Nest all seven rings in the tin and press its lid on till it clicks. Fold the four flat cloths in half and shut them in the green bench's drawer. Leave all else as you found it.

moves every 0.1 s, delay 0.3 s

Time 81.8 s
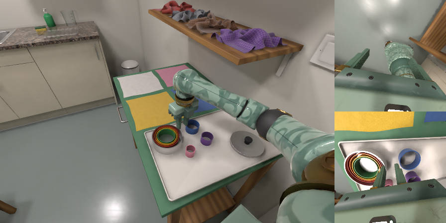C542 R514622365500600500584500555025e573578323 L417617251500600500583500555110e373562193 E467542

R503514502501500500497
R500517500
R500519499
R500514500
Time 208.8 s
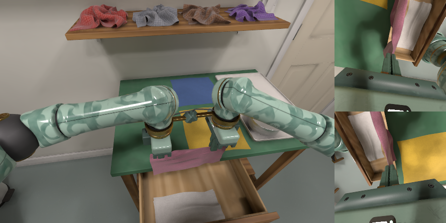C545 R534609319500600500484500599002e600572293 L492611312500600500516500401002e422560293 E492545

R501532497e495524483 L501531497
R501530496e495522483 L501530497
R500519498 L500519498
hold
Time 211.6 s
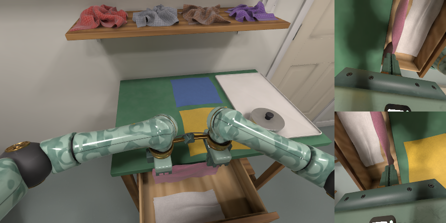C545 R534630317500600500484500599002e598587282 L492632310500600500515500401002e424575287 E492545

R501513496 L501514496
R501516495 L501517495
R501517494 L501517494
R501519490 L501518490
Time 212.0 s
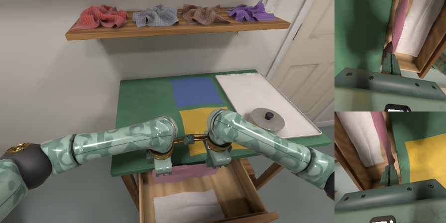C545 R534632316500600500484500599002e598587282 L492634310500600500515500401002e424575286 E492545

R502520486 L502520485500500499500
R502521483 L503521483
R503521482 L503521483
R503520482e502510482 L503521483
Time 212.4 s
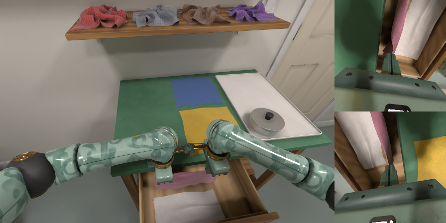C545 R535640313500600500484500599002e598591277 L493642306500600500515500401002e425580284 E492545

R503519482 L502520483
R502519482 L502519482
R503518482 L503518482
R503517481 L503517481
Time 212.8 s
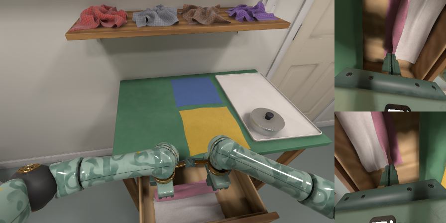C545 R536649305500600500484500599002e599595270 L494651299500600499515499401002e425586279 E492545

R503515481 L503515481
R503514480 L503513481
R502512482 L503512482
R502507489 L502508488
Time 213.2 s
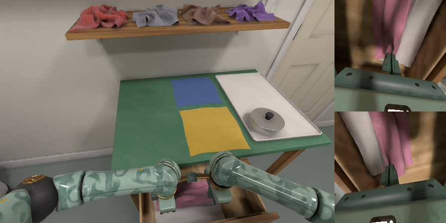C545 R537657298500600500484500599002e601597263 L495659291500600500515500401002e426591275 E492545

hold
hold
R500500500
R500501499 L500500499
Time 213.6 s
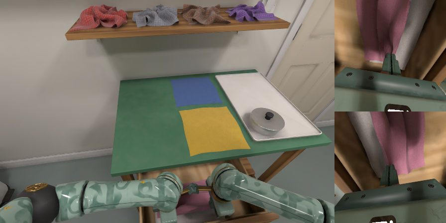C545 R538661292500600500484500599002e603598258 L496663285500600500515500401002e427594272 E492545

R501503492 L500503493
R502505486 L501506486
R502504486 L501505487
R501502490 L500502491
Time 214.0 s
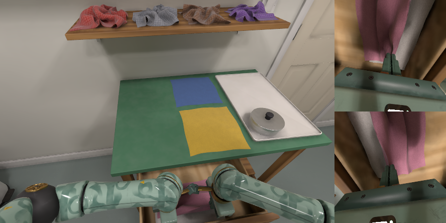C545 R538662292500600500484500599002e603598258 L496663285500600500515500401002e427594272 E492545

R501501492 L500501493
R501501493 L500501493
R501500495
R500500498 L500500498
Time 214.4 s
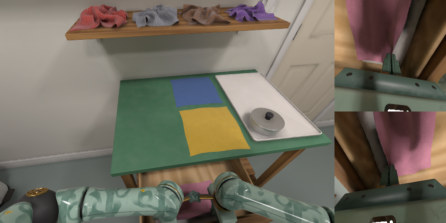C545 R539663287500600500484500599002e604597255 L497665280500600500515500401002e426596270 E492545

hold
R500500500
hold
R500497502 L500497502
R498482512 L499482512
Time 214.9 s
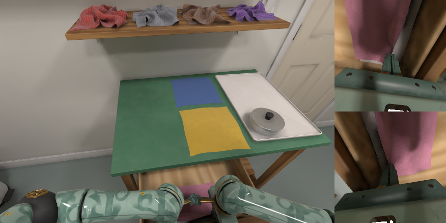C545 R539664284500600500484500599002e605597254 L497665278500600500515500401002e426597269 E492545

R497467524 L497467522
R497464528 L497464526
R498466527 L498466526
R499468525 L499468525
R500469526 L500468525
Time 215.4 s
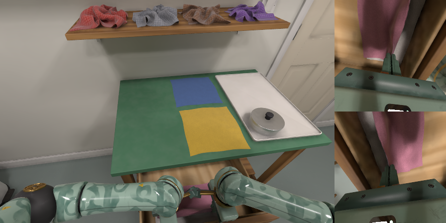C545 R539657290499600500484500599002e605596258 L496658283501600500515500401002e425593273 E492545

R503470526e498489521 L504469525
R508471525e502486518 L508470525
R511471525e504483517 L511471525
R512472524e504483516 L512473524
